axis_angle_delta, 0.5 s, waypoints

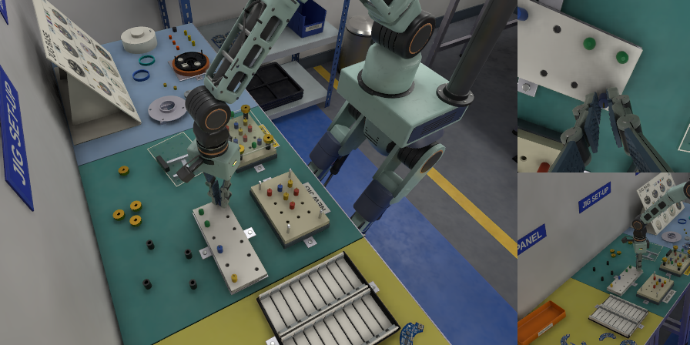R 552 38 47, 0 0 -100, 58 -81 0, 11. Base. Camera 724 527 756, -32 -56 -77, -87 49 0

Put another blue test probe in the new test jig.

position: -2.6 1.5 7.0; gripper: 0.0
base: 0.0 0.0 0.0
